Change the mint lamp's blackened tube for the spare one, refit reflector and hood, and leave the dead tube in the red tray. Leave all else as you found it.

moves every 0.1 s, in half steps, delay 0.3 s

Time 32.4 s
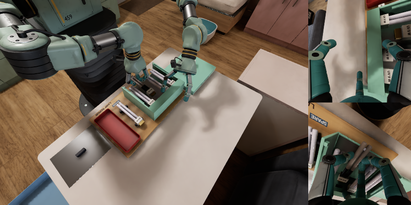C559 R478633362500600500566500575015t500477645i504511640m494511640e426556318 L524625339477571433405500532122t500568647i560465647m440465647e524567446

hold
hold
hold
R496486500
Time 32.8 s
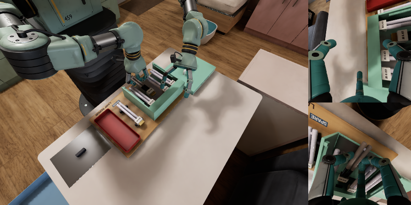C559 R478633362500600500566500575015t500477645i504511640m494511640e426556318 L524622339477571433405500532123t500570647i560465647m440465647e525565447

R494470499
R492446497
R489428491
R477430470
R465444443500498500500
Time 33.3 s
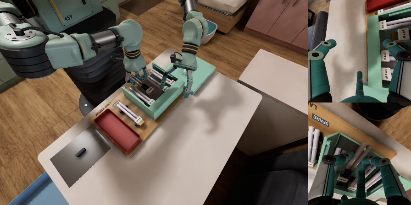C559 R478629362500600500566500576015t500477645i504511640m494511640e425554318 L524622339477571433405500532123t500570647i560465647m440465647e525565447

R453470414
R445486396
R442498388500498498500
R442500386
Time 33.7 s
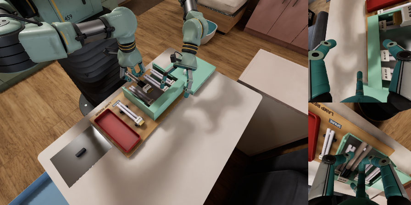C559 R473619353500600500565500576015t500477645i504511640m494511640e417547313 L524622339477571433405500532123t500570647i560465647m440465647e525565447

R442500388498498498500 L498496502
R442500388498498500500
R443508390498498500500
R447522396498498500500
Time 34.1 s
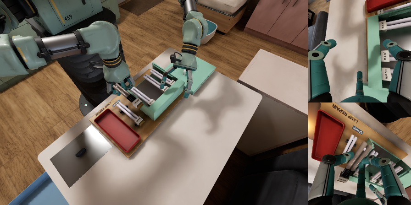C559 R463619333501600500564499577015t500477645i504511640m494511640e400546303 L524622339477571433405500532123t500570647i560465647m440465647e525565447

R459548421
R474568452
R488566481
R496550494
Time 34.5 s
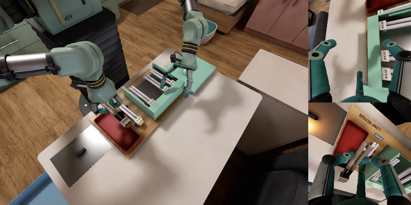C559 R454623315501600499563500577015t500477645i504511640m494511640e386549298 L524621339477571433405500532123t500570647i560465647m440465647e525565447

R498524502
R500508502
hold
hold
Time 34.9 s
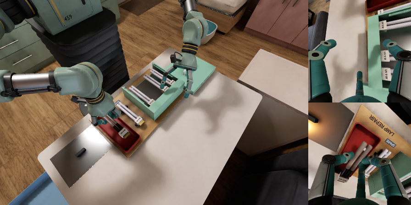C559 R452633312501600499563500578015t500477645i504511640m494511640e385555298 L524622339477571433405500532123t500570647i560465647m440465647e525565447

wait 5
R500496504
hold
hold
hold
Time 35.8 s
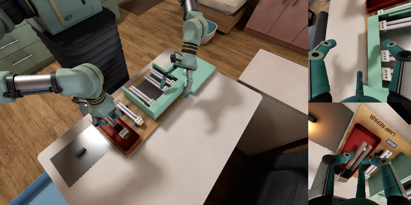C559 R453633312501600499563500577015t500477645i504511640m494511640e385555298 L524622339477571433405500532123t500570647i560465647m440465647e525565447

R498510502e506502501
R498524502500500498500
R498538502
R500544502
R500540502
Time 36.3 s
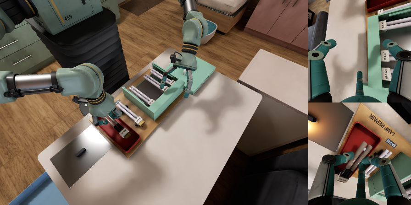C559 R453634312501600499563500577015t500477645i504511640m494511640e386555298 L524622339477571433405500532123t500570647i560465647m440465647e525565447

R498534502t500539474i472477469m529477469
R498522502t500530483i480481481m521482481
R498512502t500510496i501494499m500493499
Rt500494501i518504506m483503506
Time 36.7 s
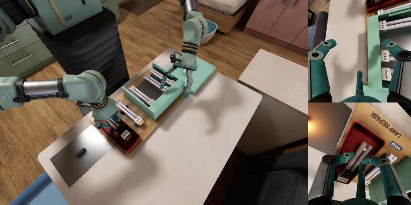C559 R453641313502600499563500577015t500477645i504511640m494511640e387560298 L524622339477571433405500532123t500570647i560465647m440465647e525565447

Rt500492501i523506506m479505506
Rt500492501i525506506m476506506
Ri520505503m481506503
Rt500499500i507501501m487505501
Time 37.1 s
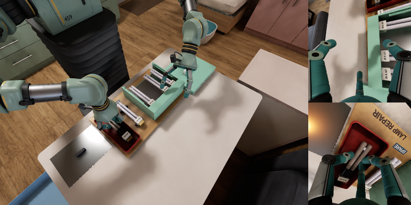C559 R453644313502600499563500577023t500474646i510512643m488512643e387561298 L524621339477571433405500532123t500570647i560465647m440465647e525565447

Rt500501500m492504501
Ri499499501m497503501
Ri498499501m500502501
Rm502502500
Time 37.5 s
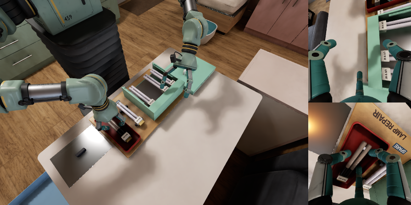C559 R453644312502600499563499577052t500468646i530517646m467516647e387561298 L524621339477571433405500532123t500570647i560465647m440465647e525565447

R500498502i497499500m504502500
R500490502500498500500m505502500
R500474502i497499499m506501499
R500448504m506501499
R507428507500500500500m504498499
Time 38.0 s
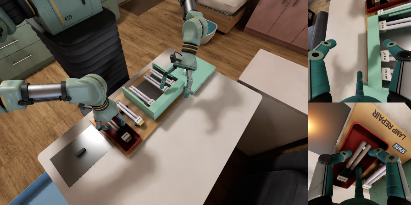C559 R453644312502600499563499577051t500469646i529516647m467516648e387561298 L524622339477571433405500532123t500570647i560465647m440465647e525565447

R532430523502502500500
R559446539504504500500
R581466551506504499500
R583480553506504499500m500499500
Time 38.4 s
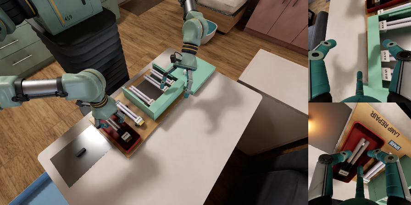C559 R454635313502600499563499578046t500469646i527515646m473517647e387555298 L524621339477571433405500532123t500570647i560465647m440465647e525565447

R568488542506502498500
R545492530504502498500
R521494514
hold
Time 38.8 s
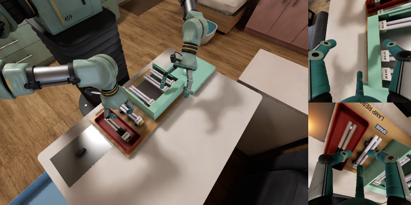C559 R467629321502600503565496576045t500469646i526515646m474516647e400554303 L524622339477571433405500532123t500570647i560465647m440465647e525565447

hold
hold
R498498502
hold
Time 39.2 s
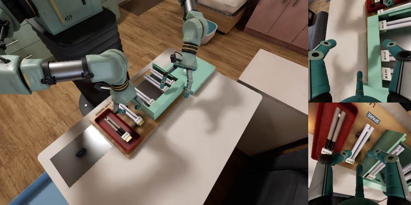C559 R472629324503600504565495576045t500469646i526515646m473515647e403555304 L524621339477571433405500532123t500570647i560465647m440465647e525565447

hold
R498508500
R498520500
R498534500
R498542500
R498544500
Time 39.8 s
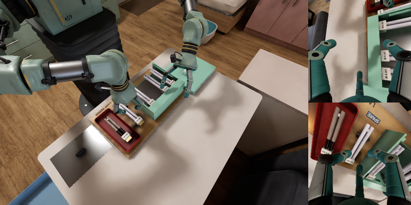C559 R472630324503600504565495576045t500469646i526515646m473515647e403556304 L524621339477571433405500532123t500570647i560465647m440465647e525565447

R498540502
R498532502
R498526502t500504500i497499500m504498500
R498518500t500512500i490495500m510494500
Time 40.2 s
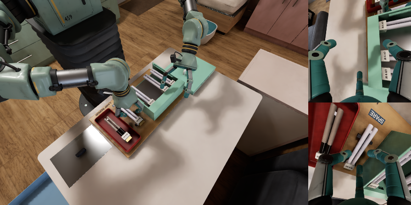C559 R472638324503600504565495576045t500469646i526515646m473515647e404561304 L524622339477571433405500532123t500570647i560465647m440465647e525565447

R498510500m510494500
Rt500503500i498499500m502499500
Rt500514492i483489489m518489489
R498502502t500529482i467479473m534479472
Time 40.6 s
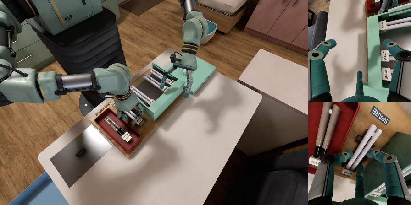C559 R472642324503600504565495576033t500475648i521513647m479513647e404563304 L524621339477571433405500532123t500570647i560465647m440465647e525565447

Rt500539472i458474458m542474457
Rt500538474i467476466m533476465
Rt500540473i471477470m529476470
hold
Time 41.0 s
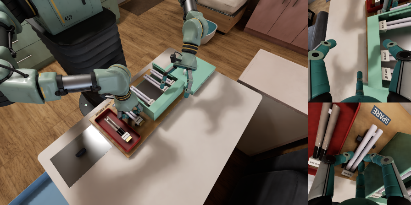C559 R472643324503600504565495576016t500476646i506510639m495510639e404564304 L524622339477571433405500532123t500570647i560465647m440465647e525565447

Rm529476469
R498490502e508490503
R498482502
R498470502
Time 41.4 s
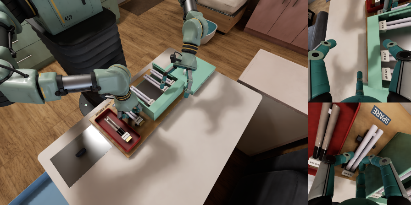C559 R472642324503600504565495576015t500477645i506511640m495511640e404564304 L524622339477571433405500532123t500570647i560465647m440465647e525565447

R498458500
R498440500
R498426500
R498418502
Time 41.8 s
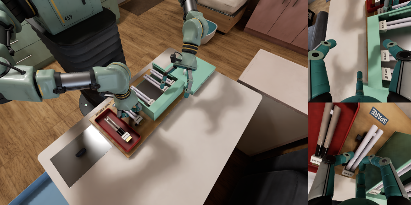C559 R472639324503600504565495576015t500477645i506511640m495511640e404560304 L524622339477571433405500532123t500570647i560465647m440465647e525565447

R498420502
R498436502
R498454502
R498476502
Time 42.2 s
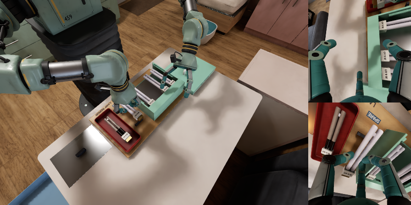C559 R472626324503600504565495576015t500477645i506511640m495511640e403552304 L524622339477571433405500532123t500570647i560465647m440465647e525565447

hold
R498496500
hold
hold
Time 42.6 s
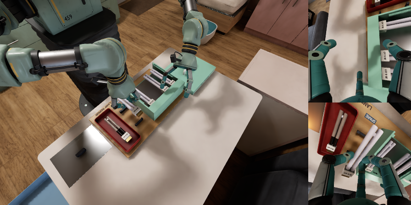C559 R472620324503600504565495576015t500477645i506511640m495511640e402549304 L524622339477571433405500532123t500570647i560465647m440465647e525565447

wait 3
R505496514 L501498490
R514496529498500500500 L508498473500498500500
R531496556 L520500446500496500500
R545498579 L530500423500494500500
R559498601498502502500 L533506413500494500500
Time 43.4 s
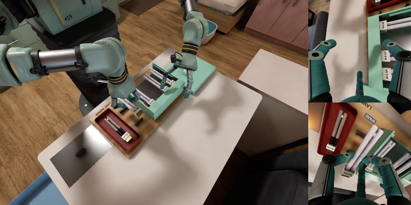C559 R473620326503600504565495576015t500477645i506511640m495511640e404548305 L524622337477571433405500532123t500570647i560465647m440465647e524565445

R563498609 L529514417500494500500
R561504603 L518532446
R549516586498500500500 L508544475
R533538555 L500548496
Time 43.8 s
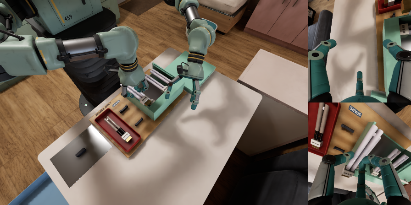C559 R482620341502600503566497575015t500477645i506511640m495511640e417549313 L530623323479571433404499529123t500570647i560465647m440465647e518569428

R518552529 L496538502
R507554507 L496522502
R500542500 L496508502
R498526498
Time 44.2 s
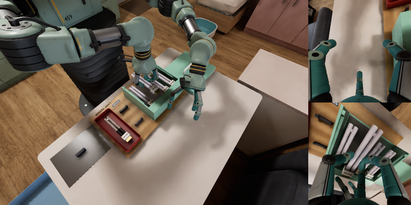C559 R490626353502600502566498575015t500477645i506511640m495511640e427553320 L531631319480571432404499528123t500570647i560465647m440465647e514575423

R498516500
hold
hold
hold
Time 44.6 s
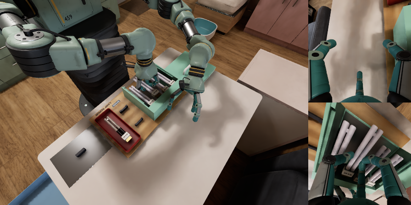C559 R490632353502600502566497575015t500477645i506511640m495511640e428557320 L531633319480571432404500528123t500570647i560465647m440465647e514576423

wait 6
R496498500 L494496504
hold
hold
hold
R498498498
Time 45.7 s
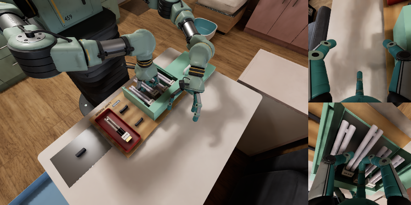C559 R490633353502600502566497575015t500477645i506511640m495511640e428558320 L531633320480571432404500528123t500570647i560465647m440465647e514576423

R500498496500502498500
R501498494
R504496496
R504496496
R504496496
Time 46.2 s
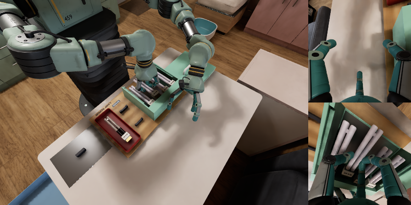C559 R490633352502600502566497575015t500477645i506511640m495511640e427558320 L531633320480571432404500528123t500570647i560465647m440465647e514576423

R504496496
R505498494
R507498491
R511498489
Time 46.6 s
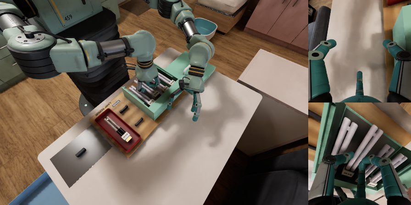C559 R491633351503600502566497575015t500477645i506511640m495511640e428558320 L531633320480571432404500528123t500570647i560465647m440465647e514576423

hold
Ri471476468m528476467
R503496494
hold
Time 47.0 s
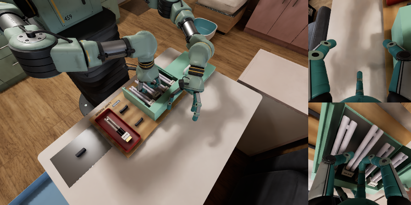C559 R492633351502600502567497575015t500477645i506511640m495511640e428558321 L531633320480571432404500528123t500570647i560465647m440465647e514576423

hold
hold
hold
hold
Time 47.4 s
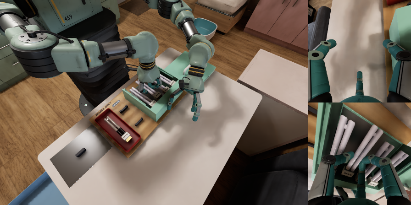C559 R493633350502600502567497575015t500477645i506511640m495511640e428558321 L531633320480571432404500528123t500570647i560465647m440465647e514576423

hold
R494498502 L500496502500496498500
R489498507 L504496502500494498500t500501500
R489496507502496500500 L508496501500492498500
R490496505502494500500 L506496501500494500500
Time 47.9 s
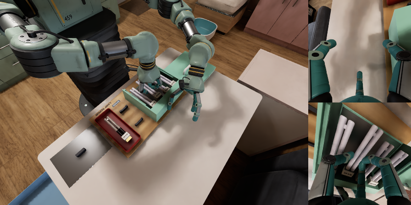C559 R493633350503600502567497575015t500477645i506511640m495511640e428558321 L531633320480571432404500528123t500569647i560465647m440465647e514576423

R494496499502492500500 L504496502
hold
R496498498500496500500
hold
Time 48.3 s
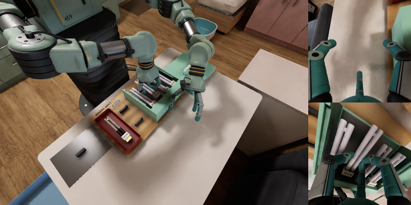C559 R492633350503600503564496576015t500477645i506511640m495511640e428558320 L533633319483571431403500524124t500570647i560465647m440465647e514576423

hold
hold
hold
hold
hold
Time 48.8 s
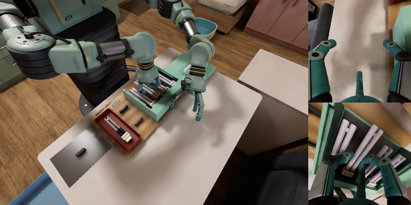C559 R492633350503600503563496578015t500477645i506511640m495511640e427558320 L533633319483571431403500524124t500570647i560465647m440465647e514576423

R500496500
R502496498
R504496498500498498500
R504498496
R504498496
R505498494
R507498493
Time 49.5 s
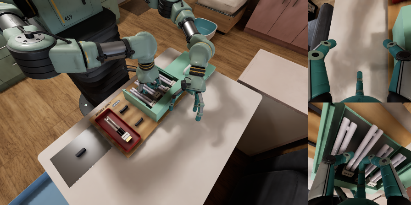C559 R493632349503600503562496578015t500477645i506511640m495511640e428558320 L533633319483571431403500524124t500570647i560465647m440465647e514576423

R509498491
hold
hold
R498496500
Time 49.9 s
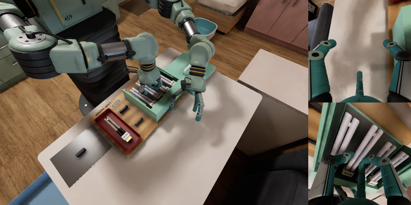C559 R494633348503600503562496578015t500477645i506511640m495511640e428558321 L533633319483571431403500524124t500570647i560465647m440465647e514576423

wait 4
R500496500 L491498507498498500500
R502496498 L487498511
R504498496 L483498515
R506498496 L481496514
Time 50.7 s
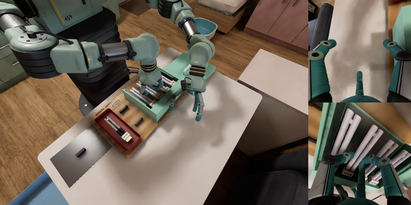C559 R495633348503600503562496578015t500477645i506511640m495511640e428558321 L533633319483571431403500524124t500570647i560465647m440465647e514576424

R505498494 L483496513
R509496491 L479498512t500503499
R509496489 L479500514t500506498
R511496489498500498500 L477500514t500510497e504492506
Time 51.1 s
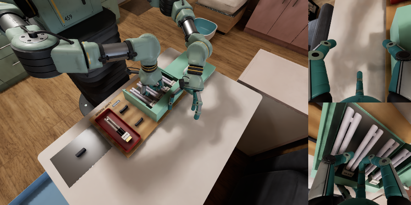C559 R495633347503600503562496578015t500477645i506511640m495511640e429558321 L532633321484570430403500522121t500566648i560465647m440465647e517575428

R511496489 L477500514t500514496e504494504
R511496487 L475502512t500518496
R511496487 Lt500521495
Lt500524494
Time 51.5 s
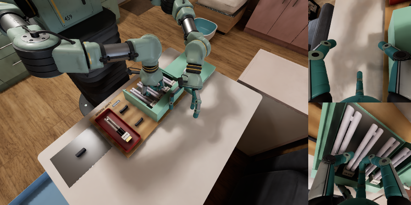C559 R496633347502600503563496578015t500477645i506511640m496511640e430558322 L531632322485570430402500521115t500558649i560465647m440465647e518573429

Lt500526493
R509496487 Lt500529492
R505496492 L480504504t500530491
R499496494 L488504497t500531490
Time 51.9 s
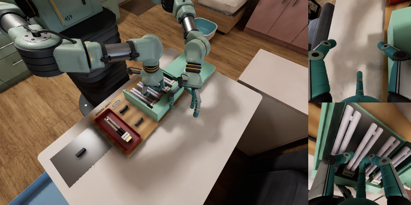C559 R496633347501600504563496578015t500477645i507510640m497511640e430558322 L531632323486570430402501521115t500558648i560465647m440465647e518573430

R496496496 L491502493t500531490
R494496499 L495500488t500528490
R494496501 L497498488
R494496502 L499496488
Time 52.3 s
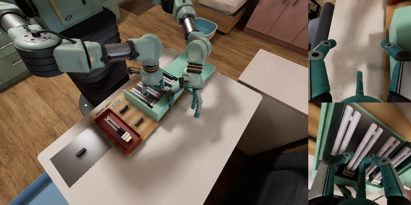C559 R496633347502600503563496578015t500477645i506511640m496511640e429558322 L533633322485570430402500521124t500570646i560465647m440465647e517574428

R494496502 L499494492500502500500t500512495
R494496502 L498492494t500506498
R494496502 Lt500499501
L496494500t500494503
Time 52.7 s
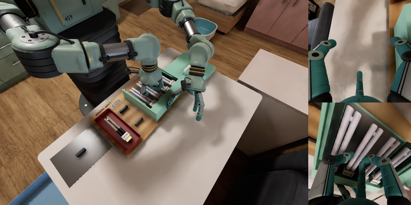C559 R495633347503600502563496578015t500477645i506511640m496511640e429558321 L534633319484570431403500522135t500587640i560465647m440465647e515575424

Lt500486505
Lt500485505
L496496502t500487504
hold
